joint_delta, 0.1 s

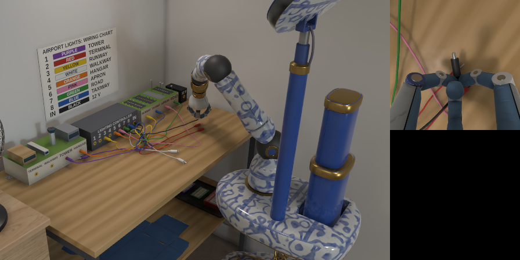R joints -30 36 -63 109 33 40 132, 512 -202 42, 19 -28 -94, -98 -5 -18, 10, tips 0 -4 131, 10 9 131, 18 -10 95. Torso joints 394. Base. Camera -514 1360 960, 49 -74 -46, -82 -57 4

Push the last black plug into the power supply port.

R502500501500501500498490t500504497i498495498m500500500 B500495500
